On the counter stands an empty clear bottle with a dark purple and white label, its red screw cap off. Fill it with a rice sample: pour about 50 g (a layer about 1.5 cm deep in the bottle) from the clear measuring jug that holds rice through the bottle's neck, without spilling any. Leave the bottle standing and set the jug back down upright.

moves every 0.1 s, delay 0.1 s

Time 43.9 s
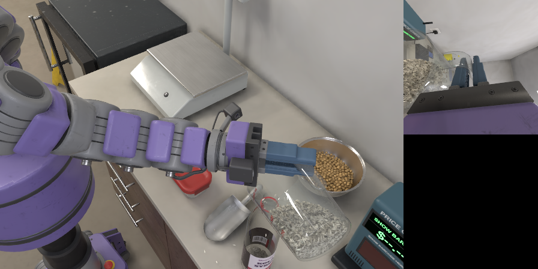C548 R539615338597492476494401510014e432585336

hold
hold
hold
hold
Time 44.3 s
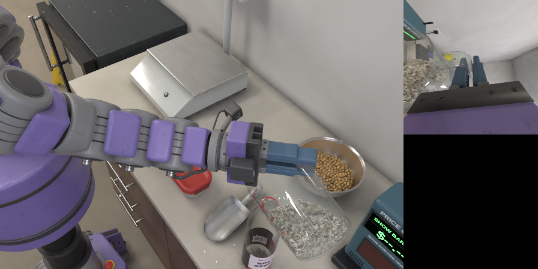C548 R540615338597493477495401510014e433584336

hold
hold
hold
hold
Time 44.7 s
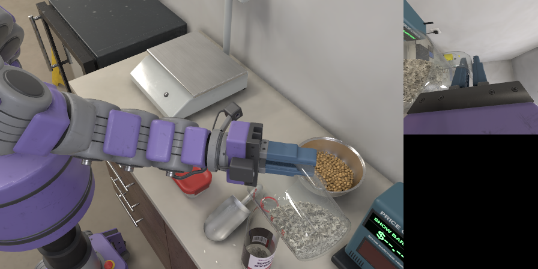C548 R540615338597493477495401510014e433584336

hold
hold
hold
hold
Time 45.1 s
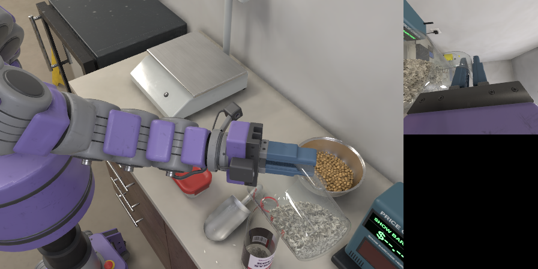C548 R540615338597493477495401510014e433584336

R497497501500501498500
hold
R501498502499499500500
R503498502498497502500
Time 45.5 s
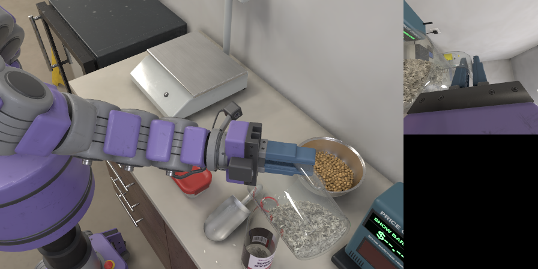C548 R539615338597492476494401510014e433585337

R497497500499500500500
R491497498501503497500
R497498501500501499500
R504497503498497502500
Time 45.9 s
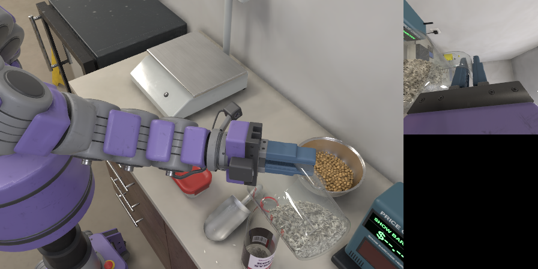C548 R539615338597492476494401510014e432585336

R500497501499499499500
R492497497501503496500
R496498500500501499500
R504497503498497503500
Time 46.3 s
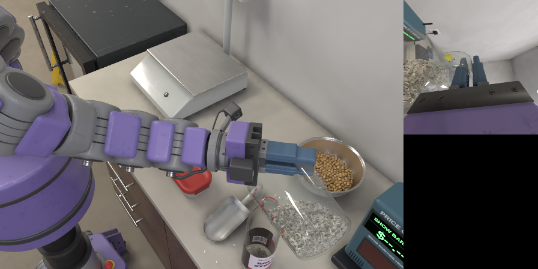C548 R539615338597491476493401510014e433585336

R500497501499500500500
R492497498500503496500
R496498501499500499500
R504497503498497503500
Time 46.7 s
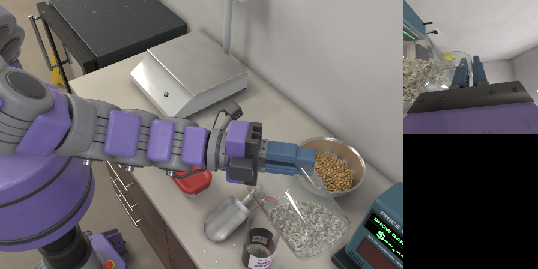C548 R539615338597491476493401510014e433585336

R500497501499500500500
R492497498501503496500
R496498500500500499500
R504497502498497503500
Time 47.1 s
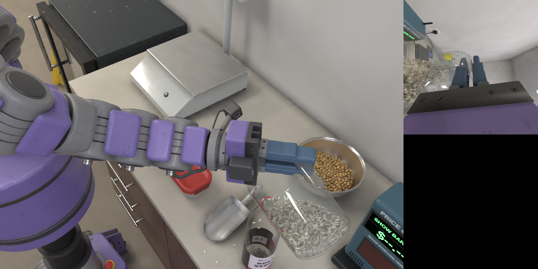C548 R539615339597492477494401511014e433585336

R500497501499500500500
R493498498500503496500e503502501
R497498500500500499500e503500500
R504497503498497503500
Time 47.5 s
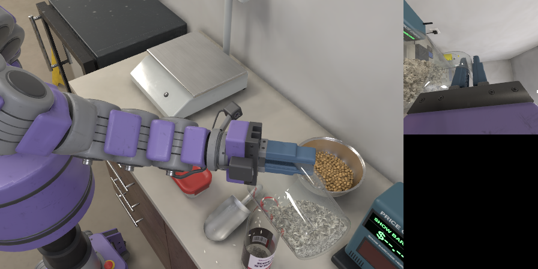C548 R539615338597491476493401511014e433585337

R499497502499500500500
R492497499500503496500
R497498500500500499500
R504498502498497502500
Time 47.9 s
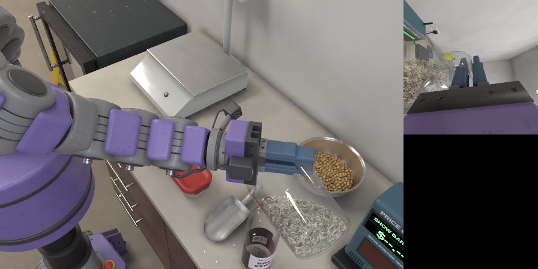C548 R539615338597491476493401511014e433585337

R499497501499500500500
R492497498500503497500
R496497500500500499500
R504497503498497502500
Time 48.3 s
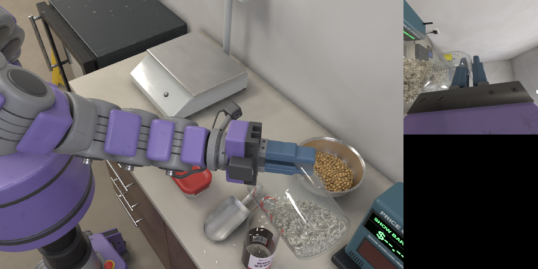C548 R539615338597491476494401511014e433585337

R500497501499500500500
R493497498501503497500
R496497500500501499500
R504498503498497502500
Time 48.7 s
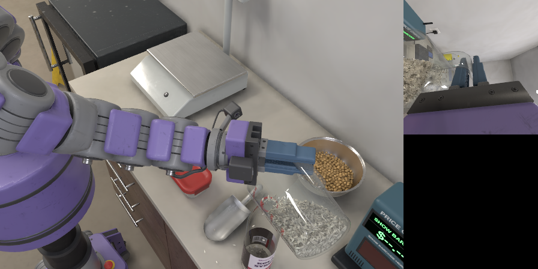C548 R539615338597491476494401510014e433585337

R500498502499499500500
R492497498500503496500
R496497500499501499500
R504498503498497503500
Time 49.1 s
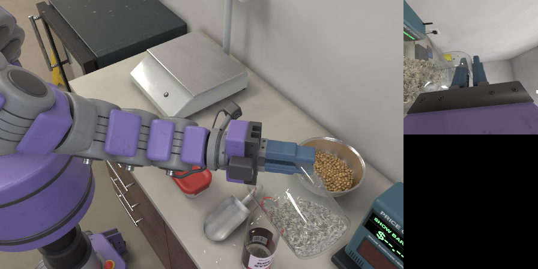C548 R539615339597491476493401511014e433585337

R500497501499499500500
R492496497501503496500
R496498500500501499500
R504498504498497503500
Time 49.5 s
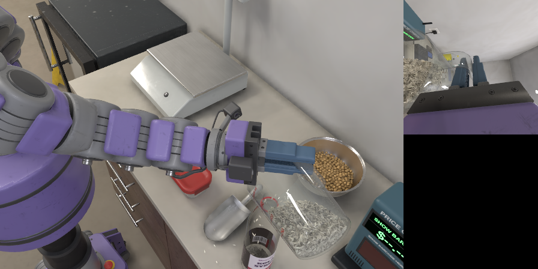C548 R539614338597491476493401511014e433585337

R500497502499499500500
R492496497500503496500
R496498499500501499500
R504498503498497502500
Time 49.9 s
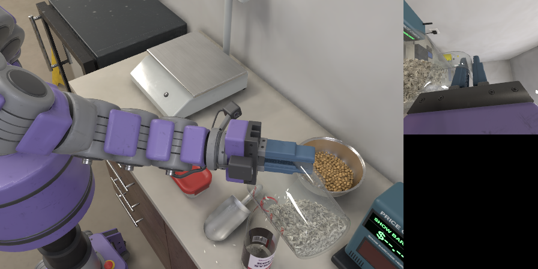C548 R539614339597491476493401511014e433585337

R500497502499499500500
R493497498501503497500
R496498500500501499500
R504498503498497502500
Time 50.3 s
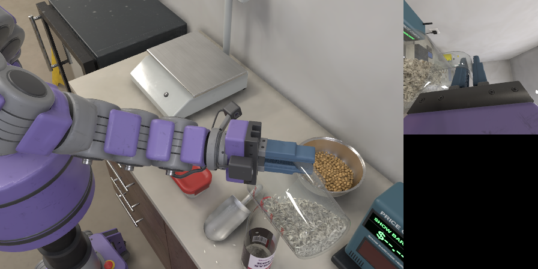C548 R539614339597491476493401511014e433585337

R500497501499499500500
R492496497500503497500
R496497500499501499500
R504498504498497502500
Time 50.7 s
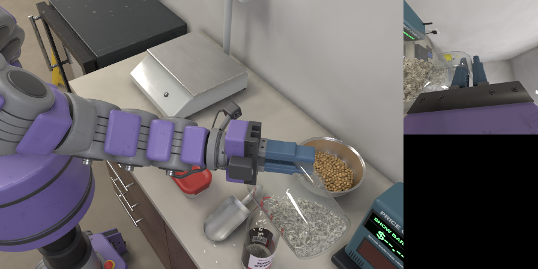C548 R539614339597491476493401511014e433585337

R500498502499499500500
R492497497501503496500
R496497499500501499500
R504498504498497503500
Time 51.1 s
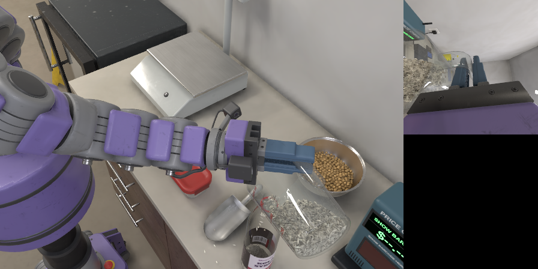C548 R539614339597490476493401511014e433585337

R500497502499499500500
R493497497500503496500
R496497499499501499500
R504498504498497503500
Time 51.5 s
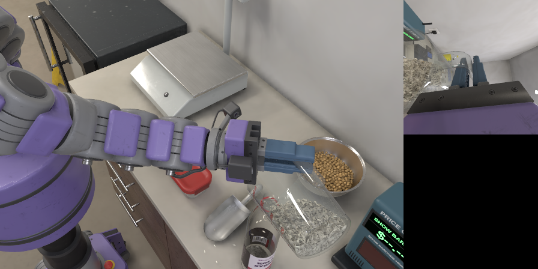C548 R539614339597490476493401512014e433585337

R500497502500499500500
R492497497501503496500
R496498499499501499500
R504498504498497503500
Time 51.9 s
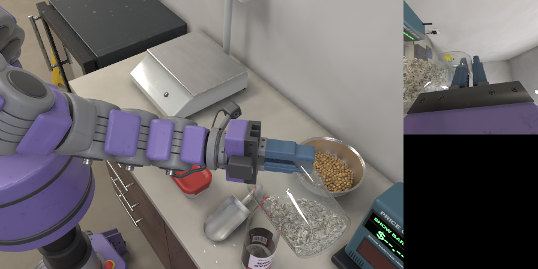C548 R539614339597490476493401512014e433585337

R500497502499499500500
R492496497500504496500
R494497498500502497500
R501498502499498501500
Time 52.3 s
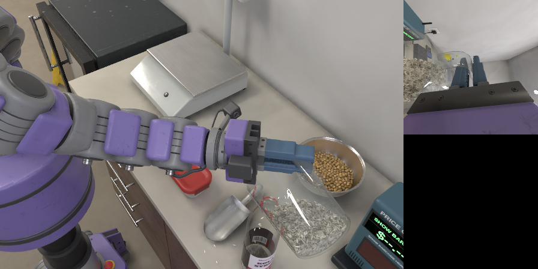C548 R538614339596490476493401512014e433585337

hold
hold
hold
hold
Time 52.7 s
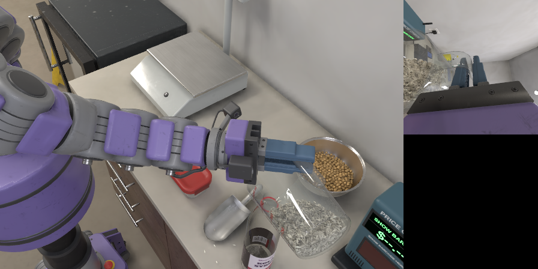C548 R539615339597491477494401513014e433585337

hold
hold
hold
hold
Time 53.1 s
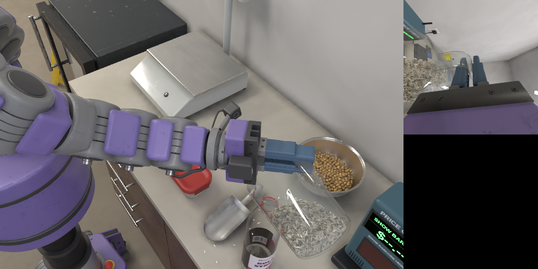C548 R539614339597491477494401513014e433585337

hold
hold
hold
hold
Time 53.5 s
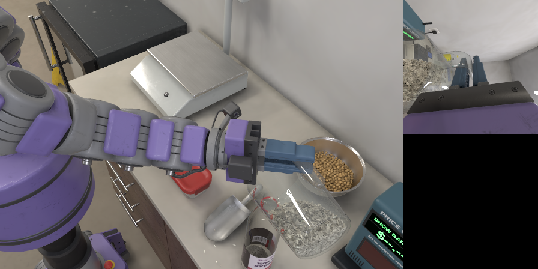C548 R539614339597491477494401513014e433585337

hold
hold
hold
hold
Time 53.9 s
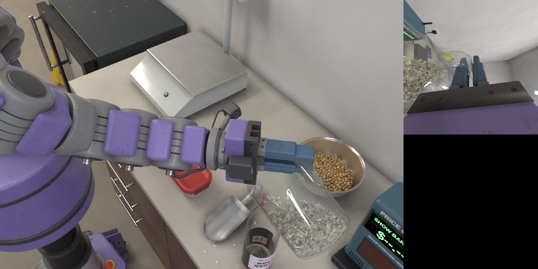C548 R539614339597491477494401513014e433585337

hold
hold
hold
hold
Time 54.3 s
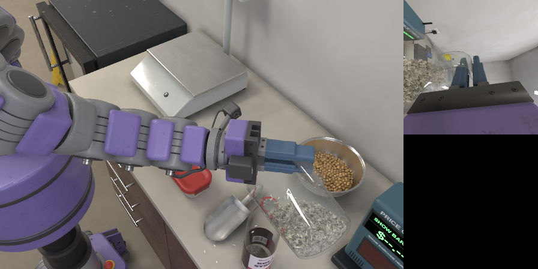C548 R539614339597491477494401513014e433585337

hold
hold
hold
hold
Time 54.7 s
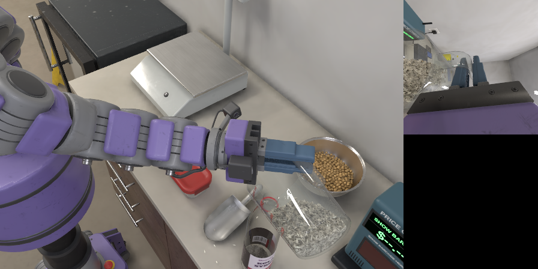C548 R539614339597491477494401513014e433585337

hold
hold
hold
hold
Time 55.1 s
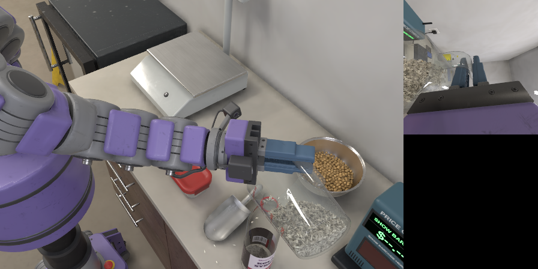C548 R539614339597491477494401513014e433585337

hold
hold
hold
hold
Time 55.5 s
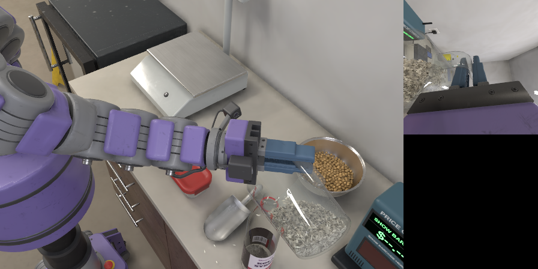C548 R539614339597491477494401513014e433585337

hold
hold
hold
hold
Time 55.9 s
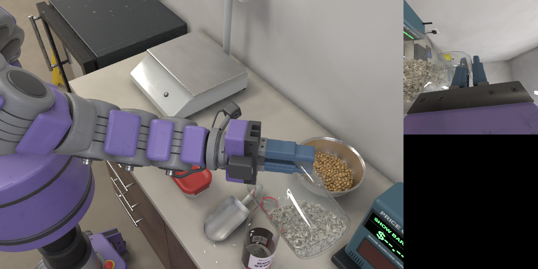C548 R539614339597491477494401513014e433585337

hold
hold
hold
hold
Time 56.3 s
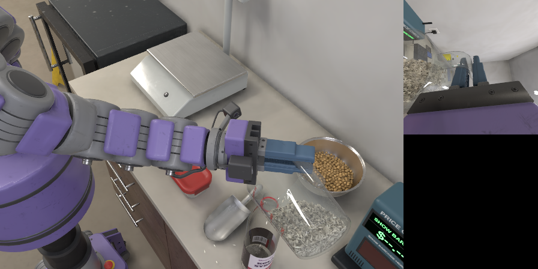C548 R539614339597491477494401513014e433585337

hold
hold
R498497501500500499500
hold
